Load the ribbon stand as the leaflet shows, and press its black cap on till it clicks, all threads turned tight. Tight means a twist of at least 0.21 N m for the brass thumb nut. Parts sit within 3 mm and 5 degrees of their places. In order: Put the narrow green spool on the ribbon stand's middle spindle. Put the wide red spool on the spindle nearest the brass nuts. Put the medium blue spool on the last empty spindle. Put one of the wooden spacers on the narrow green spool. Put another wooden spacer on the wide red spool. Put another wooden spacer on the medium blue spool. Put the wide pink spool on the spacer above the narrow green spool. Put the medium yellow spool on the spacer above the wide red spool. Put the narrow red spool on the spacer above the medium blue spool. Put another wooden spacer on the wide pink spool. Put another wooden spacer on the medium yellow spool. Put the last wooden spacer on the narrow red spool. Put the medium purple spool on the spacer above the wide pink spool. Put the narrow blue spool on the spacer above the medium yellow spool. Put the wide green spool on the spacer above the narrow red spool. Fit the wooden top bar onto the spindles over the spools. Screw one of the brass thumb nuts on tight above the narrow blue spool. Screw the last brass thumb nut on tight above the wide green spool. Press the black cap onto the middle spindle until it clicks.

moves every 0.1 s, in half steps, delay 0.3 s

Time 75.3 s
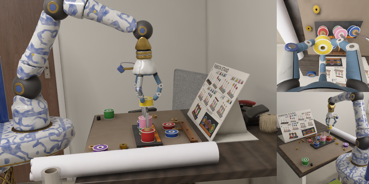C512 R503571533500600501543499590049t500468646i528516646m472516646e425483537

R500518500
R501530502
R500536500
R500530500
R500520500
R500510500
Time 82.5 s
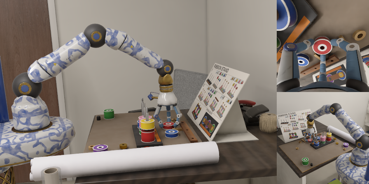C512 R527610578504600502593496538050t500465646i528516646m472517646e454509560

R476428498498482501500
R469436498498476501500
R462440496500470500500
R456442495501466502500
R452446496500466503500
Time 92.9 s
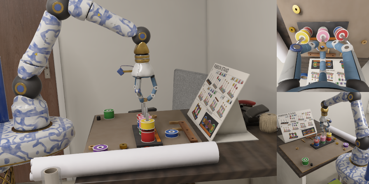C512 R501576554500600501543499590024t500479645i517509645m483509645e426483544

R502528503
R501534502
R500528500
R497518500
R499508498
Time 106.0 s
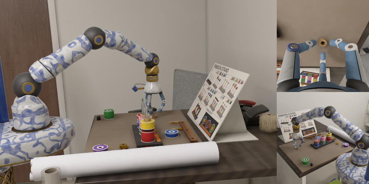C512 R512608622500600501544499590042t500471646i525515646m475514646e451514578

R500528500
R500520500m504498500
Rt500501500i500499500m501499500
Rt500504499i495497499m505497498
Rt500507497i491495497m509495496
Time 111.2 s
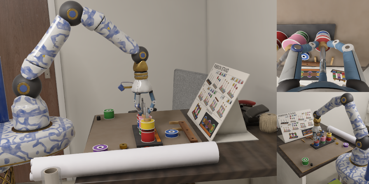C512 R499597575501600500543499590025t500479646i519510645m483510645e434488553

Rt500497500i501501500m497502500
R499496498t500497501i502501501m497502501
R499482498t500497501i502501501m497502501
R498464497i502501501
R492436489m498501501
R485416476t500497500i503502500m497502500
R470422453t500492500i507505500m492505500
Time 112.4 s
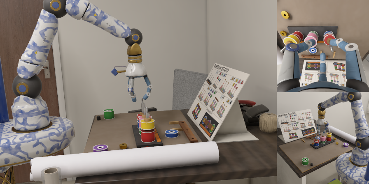C512 R491576563502600501543499590055t500464647i531518646m469518646e416478547

R445534412
R444538414
R447540418
R448542419
R446548420
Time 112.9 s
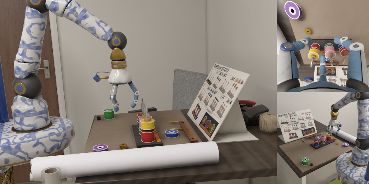C512 R477581540501600501543499590070t500457647i537521646m463521646e407475544

R450552425
R461552440500500503500
R471548457
R484538475
R493524490
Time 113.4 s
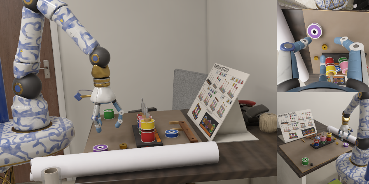C512 R462594517501600501543499590070t500457647i537521646m463521646e406475538

R499512498
hold
R500500500
hold
hold
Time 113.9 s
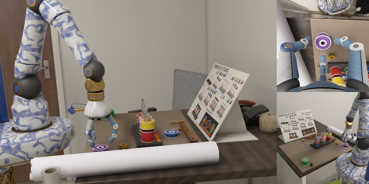C512 R458603511500600501543500590070t500457647i537521646m463521646e411478534

R501514502
R501528502500502497500t500503500i498499500m502499500
R502530499t500502500
R500526500500500500500t500506499i492496499m507496499
R500516500t500503500i497498500m503498500
R500504500t500505499i495497499m505497499
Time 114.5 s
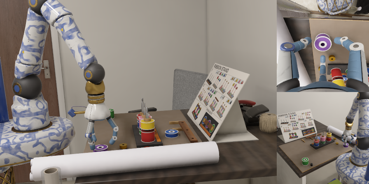C512 R458606511500600501544499590069t500457647i537521646m463521646e414479533

Rt500501501i501500501m500500501
Rt500502500i498499500m501499500
Rt500504501i497498501m503498501
Rt500505500i496498500
Rt500505500i496498500m504498500
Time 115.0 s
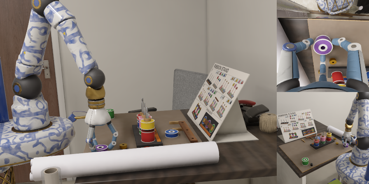C512 R458610511500600500544499590058t500463647i532518646m468518646e416480531

Rt500502499
Rt500507498i491495497m509495497
Rt500511496i485492494m515491494
Rt500512496i485491494m516491494
R500498500
R502490503
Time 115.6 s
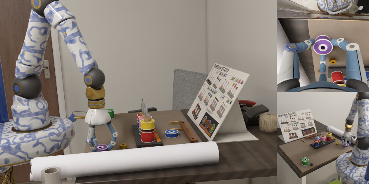C512 R458610511500600500544499590050t500467647i529517646m471517647e416480531

R508480507
R520466520
R536454536
R549444546
R555440551
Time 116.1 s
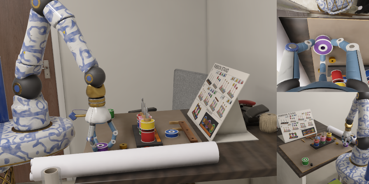C512 R459608512500600501544499590049t500468646i528516646m471516646e415479532

R558438555
R557438557
R557440557
R559440556
R558442559
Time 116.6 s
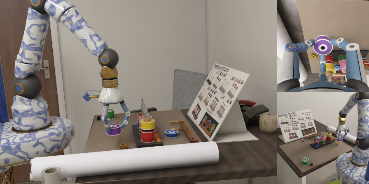C512 R474591526500600500544500590049t500468646i528516646m471516646e411477541

R558444559
R560448558
R560456558
R552476551
R541496542
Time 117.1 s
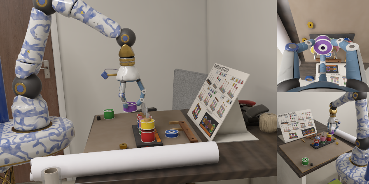C512 R490574543500600501544499590049t500468646i528516646m471516646e416478544

R523508525
R510514510
R503510500
R500504500
hold
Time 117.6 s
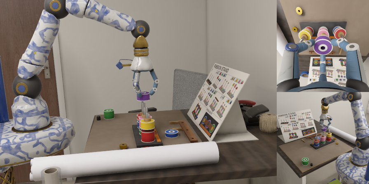C512 R501571554500600501544499590049t500468646i528516646m471516646e424482547

hold
hold
R500506500
R500516500499498498500
R500526500
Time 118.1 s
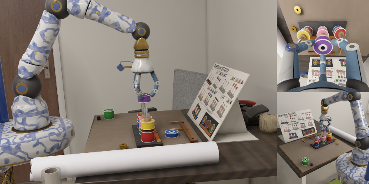C512 R501572554500600501544499590049t500468646i528516646m471516646e424482546

R499532498
R499528498e511506492
R500520500
hold
R500502500
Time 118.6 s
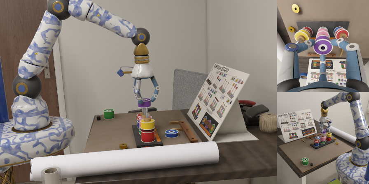C512 R501579554501600501543499590049t500468646i528516646m471516646e426483546

hold
hold
R500512500
R500524500
R500526500
R500522500t500508497i489494496m511494496
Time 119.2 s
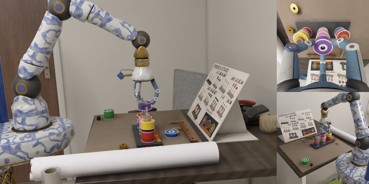C512 R501580554501600501543499590049t500468646i528516646m471516646e427483545

R500512500t500503499i496498499m504498499
Rt500499500i501500500m499500500
Rt500499500i501501500m499501500
Rt500498500i501501500m499501500
Rt500498500i502501500m498501500
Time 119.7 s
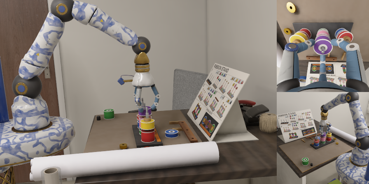C512 R501586554501600501543499590050t500467646i528516646m471516646e429484545

Rt500494500i505503500m495503500
hold
hold
Rt500498500i502501500
R500498500
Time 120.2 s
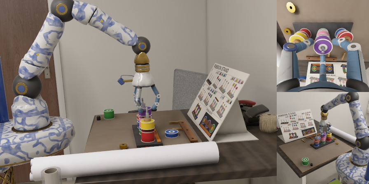C512 R501586554501600501543499590060t500462646i532519646m467519646e429484545

R502486499
R509472498t500498500i502501500m498501500
R529468499500496500500
R550474498500490500500t500498500
R564488495500478500500
R568502495500470500500
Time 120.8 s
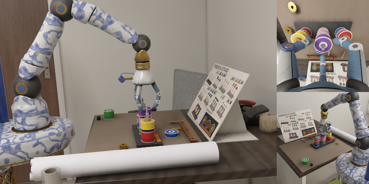C512 R502583554501600501543499590066t500459646i535520646m464520646e428484545

R565520494500466500500
R558536495500466500500
R546550496500466500500
R535558497499466498500
R523562498500466497500
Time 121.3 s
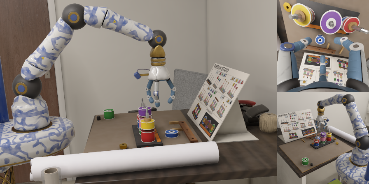C512 R518581553500600501522499598069t500457646i536521646m463521646e441493544

R514560499500468497500
R507554500500476500500
R503546500500484500500
R500534500502492499500
R500522500
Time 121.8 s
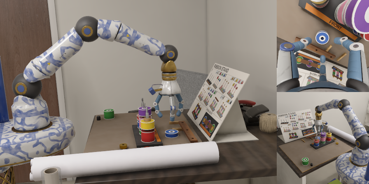C512 R527597552500600501490499599069t500457646i537521646m463521646e451505542

R500512500499500498500
hold
hold
hold
hold
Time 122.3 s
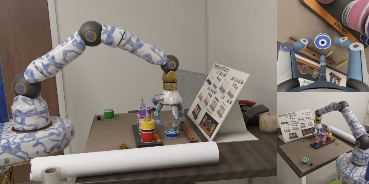C512 R528606552500600501482499598069t500457646i537521646m463521646e454509541

R500514497
R500528497t500502500i498499500m502499500
R500530500t500501500
R498524501t500506499i493496499m507496499
R500514500t500504500i497498500m503498500
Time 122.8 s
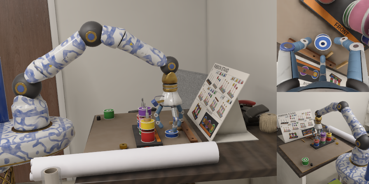C512 R528608552500600501482499598069t500457646i536521646m463521646e454509541

R500506500t500504500i496497500m505497500
Rt500500501i501500501m500500501
Rt500502500i496498500m504498500
Rt500501500i499500500m501499500
Rt500505500i496498500m504498500
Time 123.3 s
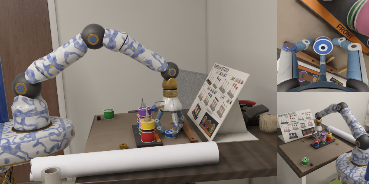C512 R528613552500600501482500598057t500463646i532518646m468518646e456511541

Ri496498500m504498500
Rt500504500
Rt500501499i497499499
Rt500506498i492495497m509495497
Rt500511497i486492495m515492495
R500496500t500512497i485491495m516491494
R500482500i485492495
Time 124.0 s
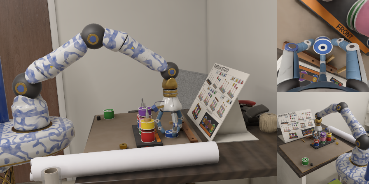C512 R528612552500600501482500598051t500466646i529517647m471517647e456511541

R499464498
R495436496
R491412494
R484412489501504502500
R481424484501510502500
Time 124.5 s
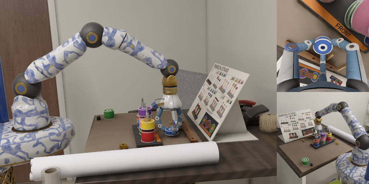C512 R527607552500600501482499598049t500467646i528516646m472516646e453507541

R477434482500520500500
R472440479498530501500
R467448475500534503500
R464456472501534502500
R457462469500534500500
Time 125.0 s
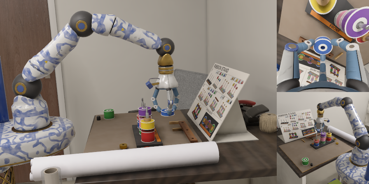C512 R523587548501600501490499600049t500467646i528516646m472516646e445498540

R455466466498534501500
R456472468500534503500
R459478468501534502500
R463486473500526500500
R468494477500516500500
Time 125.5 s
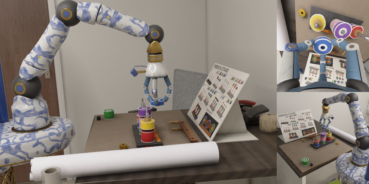C512 R512575540501600501523499597049t500467646i528516646m472516646e434488539

R480506483498508501500
R488514491
R496512498
hold
hold
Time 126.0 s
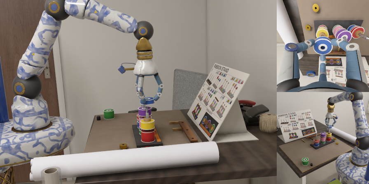C512 R503573533501600500543499590049t500467646i528516646m472516646e426483539

hold
hold
R500508500
R500518500502500499500
R502528499
R499536498
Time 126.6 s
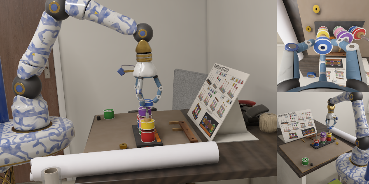C512 R503574533500600500543500590049t500467646i528516646m472516646e426483539

R499532498
R500520500
hold
R500502500
hold
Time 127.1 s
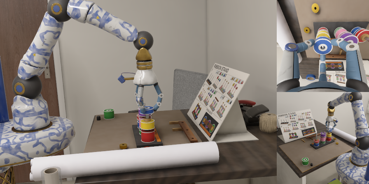C512 R503581533501600501543499590049t500467646i528516646m472516646e428485538

Ri485493495m515491494
R500500500
R500506500
R500514500
R500516500
R500512500t500508498i489495497m511493496
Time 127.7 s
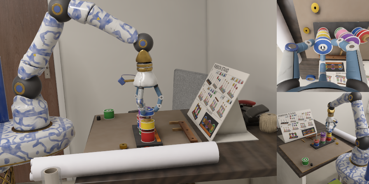C512 R503583533501600501543499590049t500467646i528516646m472516646e429485538

R500506500t500503499i496498499m504498499
Rt500499500i501500500m499500500
Rt500499500i501501500m499501500
Rt500498500i502501500m499501500
Rt500498500i502501500m498501500
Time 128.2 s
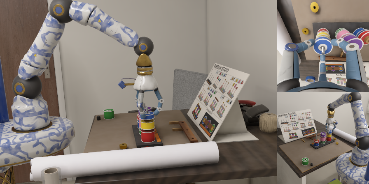C512 R503586533501600501543499590050t500467646i529517646m471516647e430486538

Rt500494500i505503500m495503500
Rm495503500
hold
Ri502501500
R500498500
R498484501
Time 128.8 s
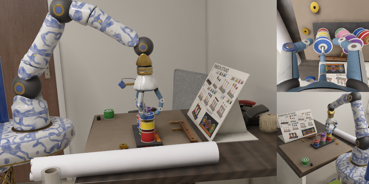C512 R503586533501600501543499590062t500461646i533519646m466519647e430486538

R498464507t500497500i502501500m498502500
R486446528
R475438553t500498500i502501500m498501500
R464454576
R456478592
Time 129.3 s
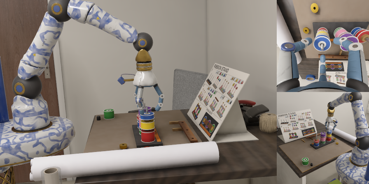C512 R502579535501600501543499590068t500458646i536521646m464521647e426483539

R454496596
R454506596
R455516598
R454522596
R454524596
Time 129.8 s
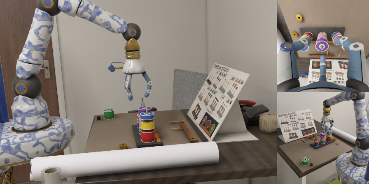C512 R491573557501600500543499590069t500457646i537521646m463521647e417478546

R456526595
R456528595
R454530593
R456530592
R456532592
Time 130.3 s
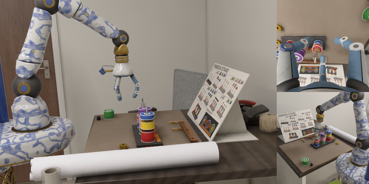C512 R477580587501600500543499590070t500457646i537521646m463521647e413477554

R456532592
R457532594
R456534592
R458536588
R466536575
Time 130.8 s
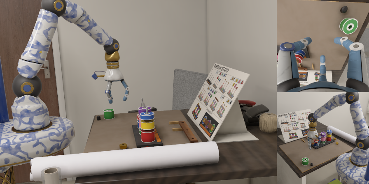C512 R464589613500600500543500590070t500457646i537521646m463521647e417480564

R474534559
R483528537
R490520517
R496508505
R498502501
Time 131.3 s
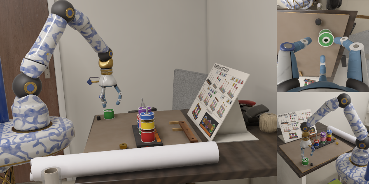C512 R455599631500600500544500590070t500457646i537521646m463521647e422486576

hold
hold
hold
R500514500
R501528502t500502500i498499500m503499500
R501530502t500505500i496498500m504498500
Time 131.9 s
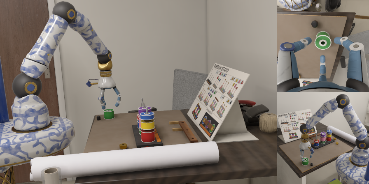C512 R454600632500600501543499590070t500457646i537521646m463521647e422486576

R498524501t500501500i499500500m501500500
R497514500t500504499i495497499m505497499
Rt500502500i498499500m502499500
Rt500503500i496497500m505497499
R502500499t500507499i491495498m509495498
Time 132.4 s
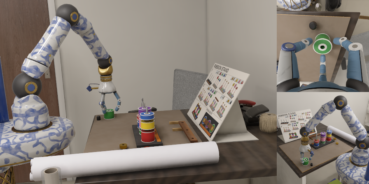C512 R454606633500600501543499590064t500460646i535520646m465520647e424489579

Rt500503500i497498500m503498500
Rt500504501i497498501m500500501
Rt500502500i496498500m504498500
Rt500507498i490494497m511494497
Rt500510496i485491494m516490494
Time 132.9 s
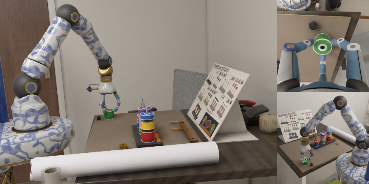C512 R455607632500600501543499590053t500465646i530517646m470517646e425489579

R499498498m515491494
R500492497t500510497i486493495
R505482494m514493495
R518470477
R532458459
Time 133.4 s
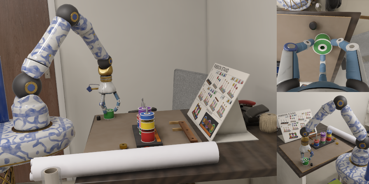C512 R455606632500600501543499590050t500466646i528516646m472516646e424489579

R543450444
R548446437
R550446433
R552446432
R550446433
